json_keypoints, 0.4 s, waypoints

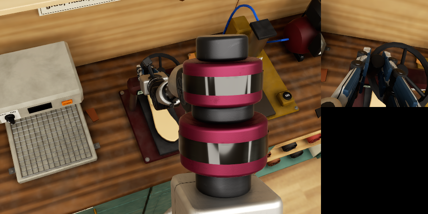R 646 -47 288, 77 -7 -63, -9 -100 1, 22. Camera -43 294 1430, 41 -26 -87, -35 -93 11
{"arm": {"points": [553.0, -37.9, 363.1, 647.8, -26.1, 287.6, 644.0, -67.5, 287.9]}}

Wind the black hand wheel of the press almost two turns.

{"arm": {"points": [634.0, -64.0, 361.0, 730.2, -57.5, 287.7, 726.7, -90.4, 287.6]}}
